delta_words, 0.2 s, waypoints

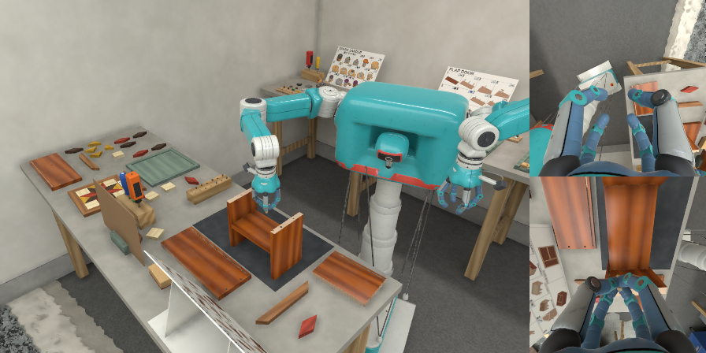R -7 708 970, 0 100 5, 100 0 -3, 1, tips 0 -4 121, 6 0 122, 0 10 123, -7 0 122. L 515 616 842, 0 100 -1, -15 -1 -99, 41, tips 0 28 123, 27 0 123, 0 -27 123, -27 0 123. Base. Camera 967, -1 52 85, 100 2 0

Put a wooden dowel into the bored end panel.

R right 33 down 8 near 34 tipnear 2 close 1t500517488i469504473m500464467r531504473 L away 1 tipaway 0 close 1t500499500i500500500m500500500r500500500 B499500500
